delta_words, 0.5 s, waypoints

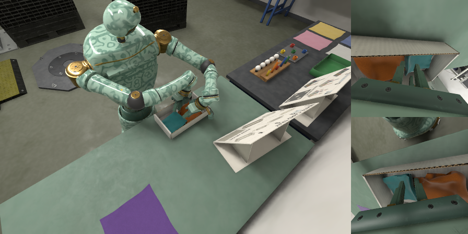R 12 766 586, -29 93 -22, 74 36 56, 25. L 68 754 528, -50 87 4, -73 -39 -57, 25. Base. Camera 818, 0 82 57, 100 0 0

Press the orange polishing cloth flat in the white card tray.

R left 2 up 22 near 2 tipaway 4 tipright 5 close 3 L left 4 up 12 near 7 tipaway 4 tipright 6 close 3 B500501500
